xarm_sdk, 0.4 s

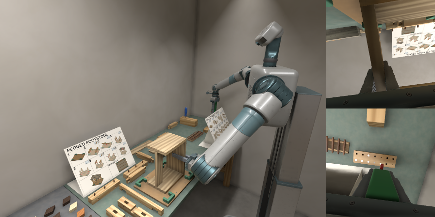R 314 -832 194, 1 0 -100, -35 -94 0, 42. L 534 26 150, 94 -35 1, 35 94 0, 18. Base. Camera 305 1106 823, 27 -91 -31, -96 -28 1
right.set_servo_cartesian([314.0, -832.1, 194.4, -180.0, -0.6, -20.3])
right.set_gripper_position(278)
left.set_servo_cartesian([534.0, 26.1, 149.7, -0.1, 89.6, -20.7])
left.set_gripper_position(118)
base.move(0.0, 0.0, 0.0)

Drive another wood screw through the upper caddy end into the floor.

right.set_servo_cartesian([313.0, -831.2, 182.2, -180.0, -0.6, -20.3])
right.set_gripper_position(209)
left.set_servo_cartesian([534.1, 26.0, 149.6, -92.8, 89.9, -113.6])
left.set_gripper_position(0)
base.move(0.1, -0.1, 0.0)
